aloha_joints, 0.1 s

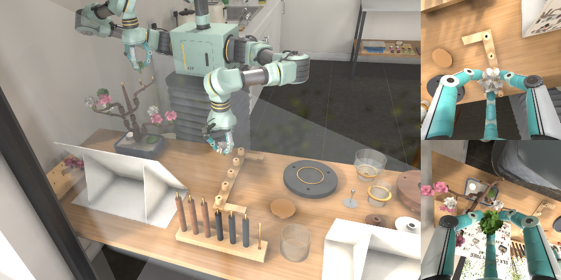R joints 119 33 -76 114 -104 133 133, 356 -125 1144, 2 0 -100, 5 100 0, 33, tips 0 -25 146, 20 12 146, -22 13 147. L joints 101 52 -94 95 -121 114 -61, 512 317 957, 0 -1 -100, 40 -91 1, 34, tips 0 25 146, 23 -12 146, -21 -12 146. Torso joints 303. Base. Camera 1267 715 1577, -71 -42 -57, -46 88 -8
[1.765, 0.906, -1.645, 1.661, -2.104, 1.997, -1.060, 0.24, 0.000, 0.025, 0.146, 0.023, -0.012, 0.146, -0.021, -0.012, 0.146, 2.083, 0.568, -1.327, 1.988, -1.821, 2.321, 2.320, 0.23, 0.000, -0.025, 0.146, 0.020, 0.012, 0.146, -0.022, 0.013, 0.147, 0.303, 0.000, 0.000, 0.000]

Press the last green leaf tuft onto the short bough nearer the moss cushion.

[1.765, 0.906, -1.645, 1.660, -2.104, 1.997, -1.060, 0.13, 0.001, 0.012, 0.141, 0.008, 0.000, 0.137, -0.011, -0.006, 0.142, 2.069, 0.574, -1.323, 2.007, -1.823, 2.311, 2.336, 0.13, -0.001, -0.007, 0.138, 0.004, 0.001, 0.138, -0.001, -0.003, 0.134, 0.303, 0.000, 0.000, 0.000]
